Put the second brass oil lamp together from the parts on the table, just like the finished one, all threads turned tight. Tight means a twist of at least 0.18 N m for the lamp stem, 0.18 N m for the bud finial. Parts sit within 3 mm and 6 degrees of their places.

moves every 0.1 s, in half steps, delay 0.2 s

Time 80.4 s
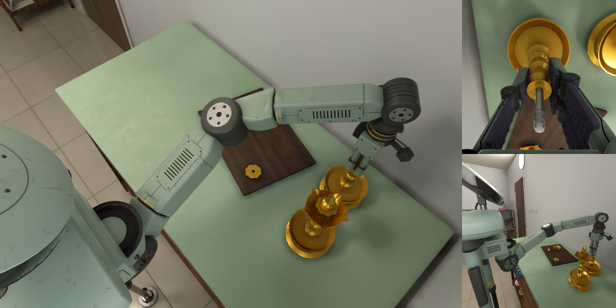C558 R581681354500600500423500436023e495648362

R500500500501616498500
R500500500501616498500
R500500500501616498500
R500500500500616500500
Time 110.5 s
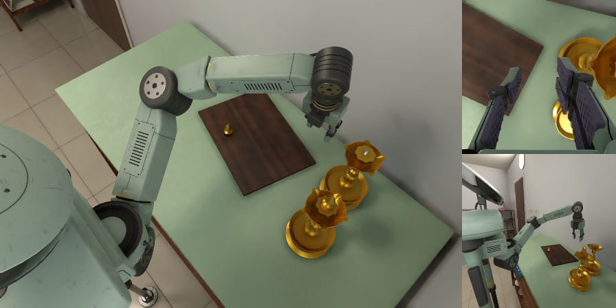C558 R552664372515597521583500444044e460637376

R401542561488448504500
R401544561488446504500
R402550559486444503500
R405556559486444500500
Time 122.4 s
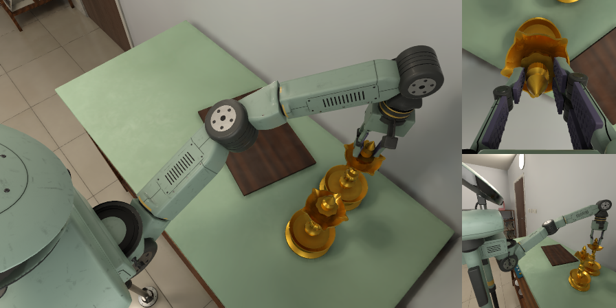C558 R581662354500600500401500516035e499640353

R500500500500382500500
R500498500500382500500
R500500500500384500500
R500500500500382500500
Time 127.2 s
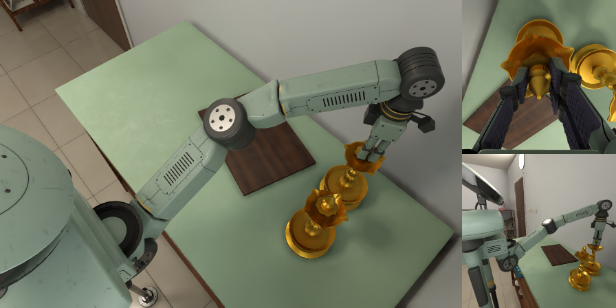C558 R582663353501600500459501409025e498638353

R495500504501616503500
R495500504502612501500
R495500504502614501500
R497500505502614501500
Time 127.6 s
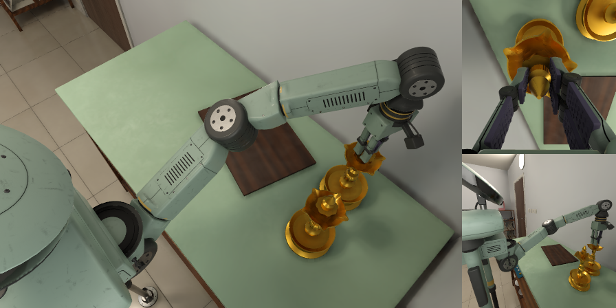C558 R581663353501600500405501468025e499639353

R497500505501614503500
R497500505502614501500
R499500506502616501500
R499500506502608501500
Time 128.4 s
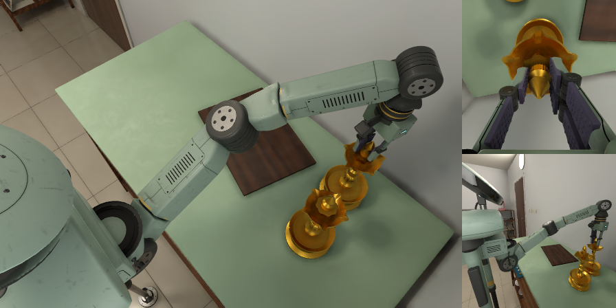C558 R581663353500600499455501589025e500641354

R500500500500500500500
hold
hold
hold
R499500502500498500510
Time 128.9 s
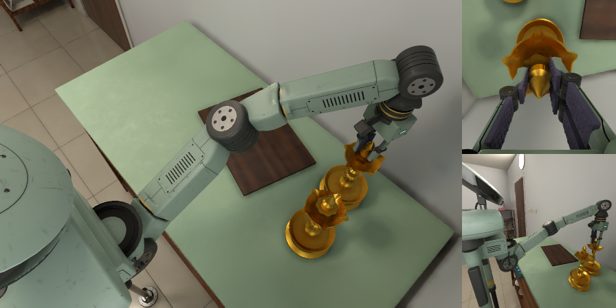C558 R581663353500600499456501590025e500641354

hold
R500500500
hold
R500500500502498501500
R499498502502464501500
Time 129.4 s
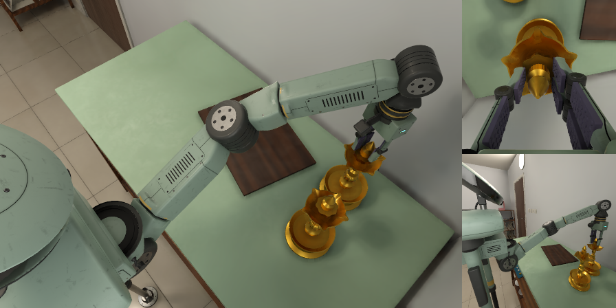C558 R581663354500600498455502589036e500641354

R501498503502420501500
R501498503502392501500
R500500500500386500500
R500500500500384500500
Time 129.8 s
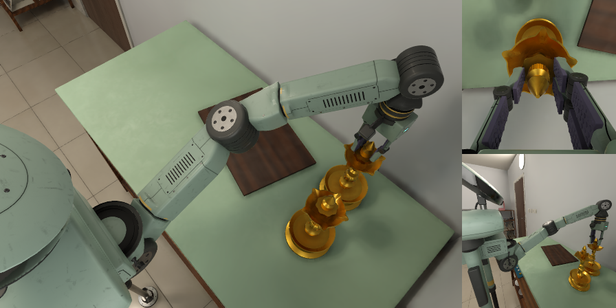C558 R581663354500600500433500574035e500641354

R500500500500386500500
R500500500500386500500
R500500500500386500500
R500500500500384500500
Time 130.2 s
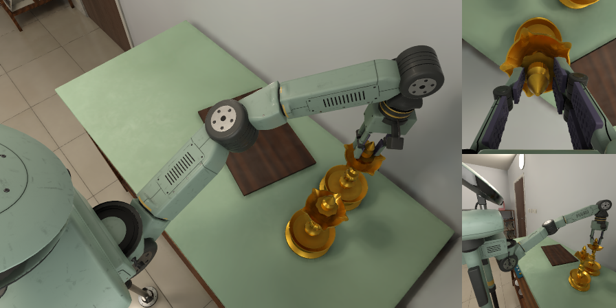C558 R581662354500600500400500502035e499640353

R500500500500384500500
R500500500500386500500
R499500502500386500500
R500498500500384500500
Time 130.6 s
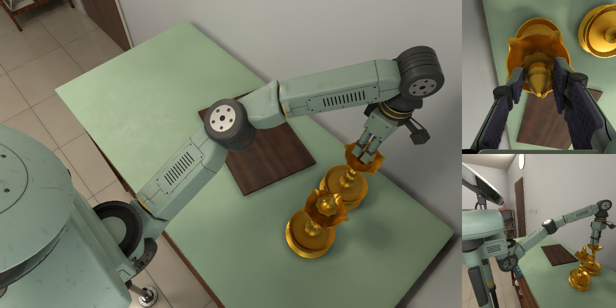C558 R581663354500600500431500428035e499638353

R500500500500386500500
R500500500500386500500
R500500500500386500500
R500500500500384500500
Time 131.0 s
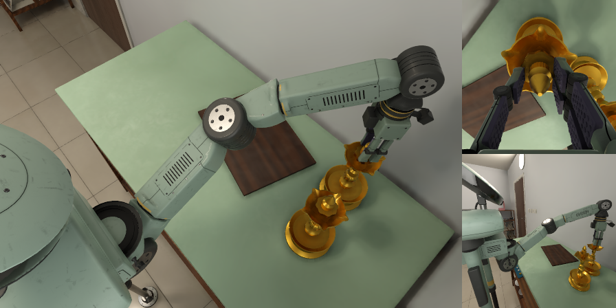C558 R581662354500600500505500400035e498637353

R500500500500384500500
R500500500500386500500
R500500500500384500500
R500500500500388500500
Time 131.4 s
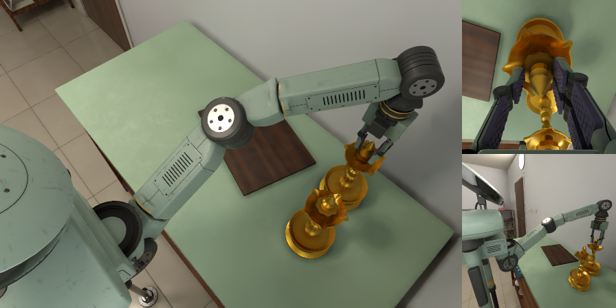C558 R581662354500600500569500428035e497635352

R500498500500384500500
R500500500500384500500
R500500500500384500500
R500500500500388500500
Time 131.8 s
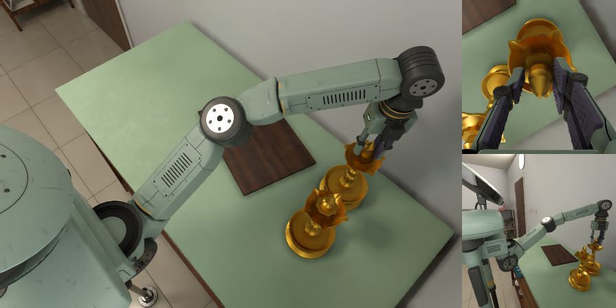C558 R581662354500600500599500511035e497634351

R500498500500388500500
R500500500500422500500
R500500500500464500500
hold
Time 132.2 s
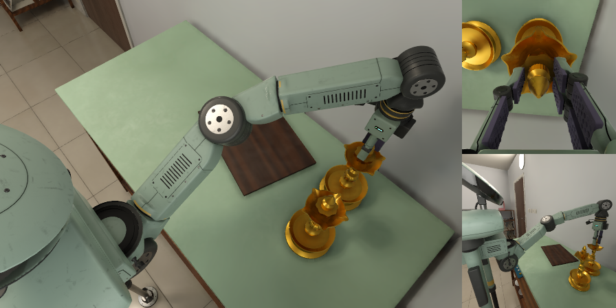C558 R581662354500600500560500580035e496632350

R500500500498500499465
hold
hold
hold
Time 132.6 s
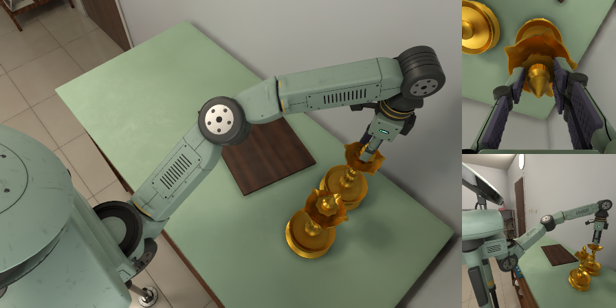C558 R581662354500600500547500588035e496631350

hold
hold
hold
hold
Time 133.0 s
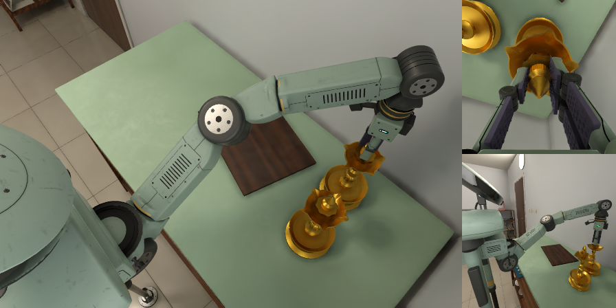C558 R581662354500600499547501588026e496631350

R500500500503502499500
R500500500503536499500
R499500502501580498500
R499500502501608498500
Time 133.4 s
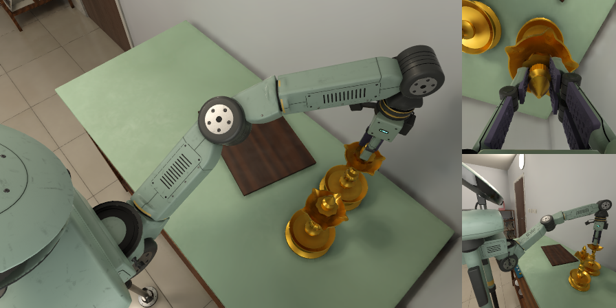C558 R581662354500600499547501588025e496631350

R500500500501614498500
R500500500503616499500
R500500500501616498500
R500500500501616498500
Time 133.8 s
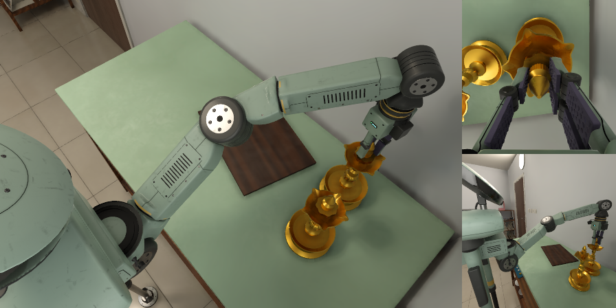C558 R581662354500600499592501540025e497633351

R498500499501614498500
R498500499499616497500
R497500501498614499500
R497500501498614499500
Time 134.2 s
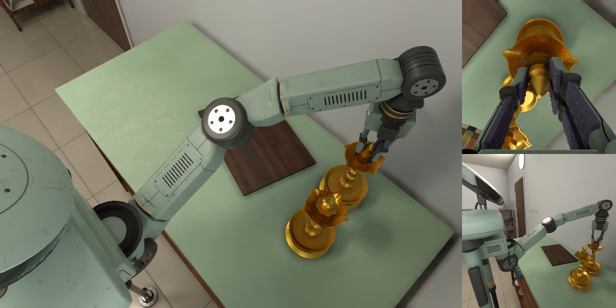C558 R581663354499600500591501460025e497635351

R497500501498616499500
R497500501499614502500
R497500501499616502500
R497500501499614502500
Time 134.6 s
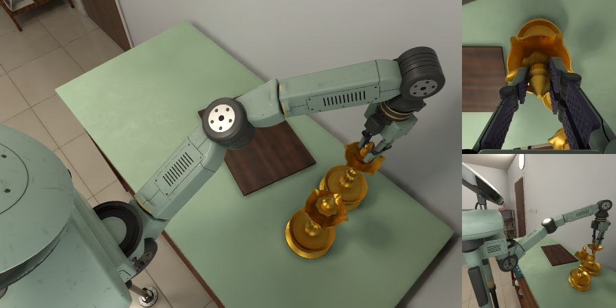C558 R581663354500600501534500406025e498637352

R496500502497614501500
R496500502499616502500
R496500502499614502500
R496500502499614502500
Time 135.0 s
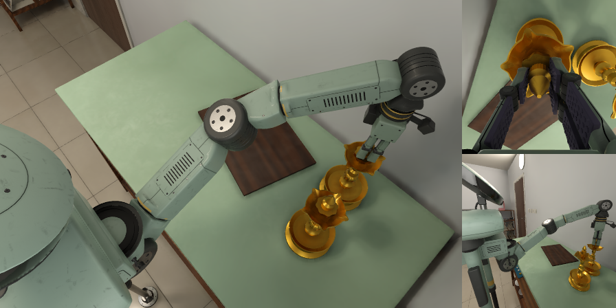C558 R581663354500600501463501407025e499638353

R496500502499616502500
R496500502500612500500
R496500502502612501500
R498500503502614501500
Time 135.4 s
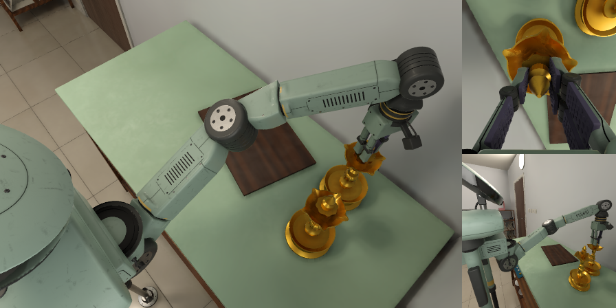C558 R581663353501600500403501474025e499639354

R498500503502614501500
R498500503502614501500
R498500503502614501500
R498500503502580501500
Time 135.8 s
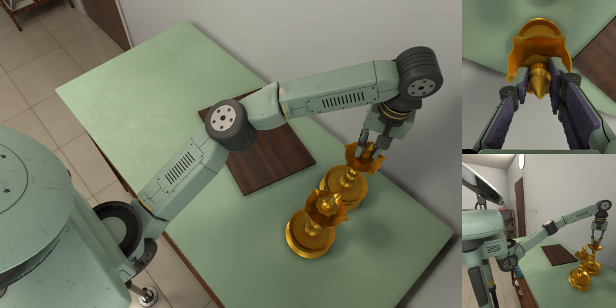C558 R581663353501600499414501551025e499641354

R498500503502532501500
hold
hold
R500500500500500500500
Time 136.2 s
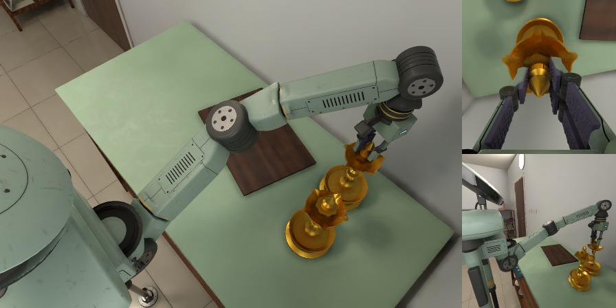C558 R581663353500600499455501589025e500641354

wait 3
R499500502500500500510
hold
R500500500
hold
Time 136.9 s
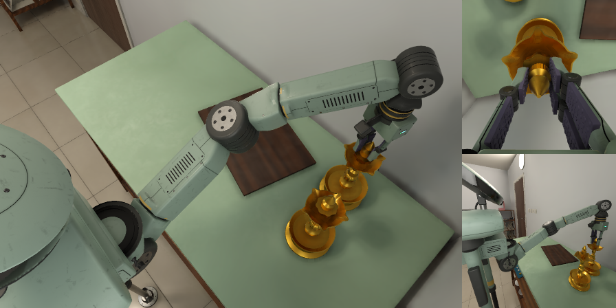C558 R581663354500600499455501589027e500641354

R500498500502488501500
R499498502502448501500
R499500502502410501500
R499502502500388500500
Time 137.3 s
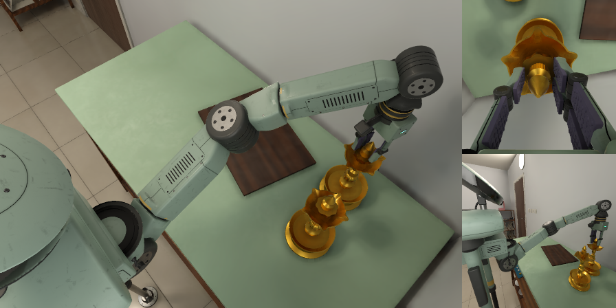C558 R581663354500600499452501588035e500641354

R500500500500386500500
R500500500500386500500
R500500500500384500500
R500500500500386500500
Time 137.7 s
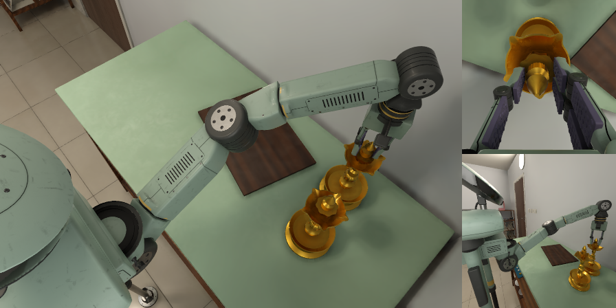C558 R581663354500600500407500536035e499640354

R500500500500386500500
R500500500500386500500
R500500500500388500500
R500500500500388500500
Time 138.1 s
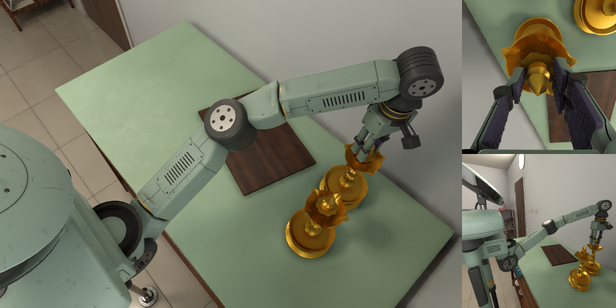C558 R581663354500600500410500455035e499639353

R500500500500386500500
R500498500500386500500
R500500500500386500500
R500500500500386500500
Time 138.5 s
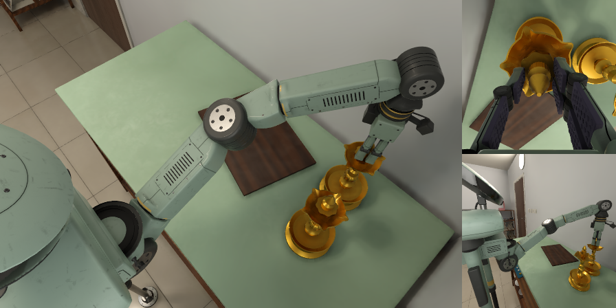C558 R581663354500600500471500404035e498638353

R500500500500388500500
R500500500500386500500
R500500500500386500500
R500500500500386500500
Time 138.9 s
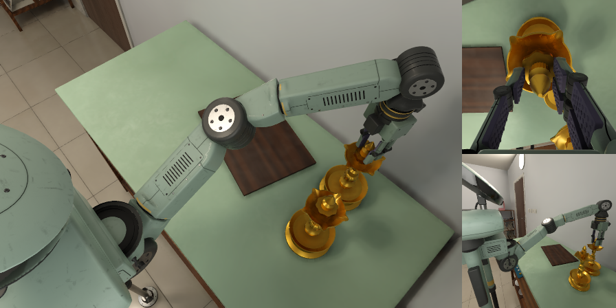C558 R581663354500600500550500413035e498636352

R500500500500386500500
R500500500500386500500
R500500500500384500500
R500500500500386500500
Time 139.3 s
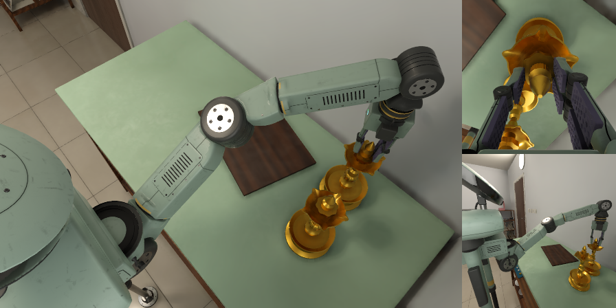C558 R581663354500600500597500477035e497635352

R500500500500386500500
R500500500500388500500
R500498500500396500500
R500500500500434500500
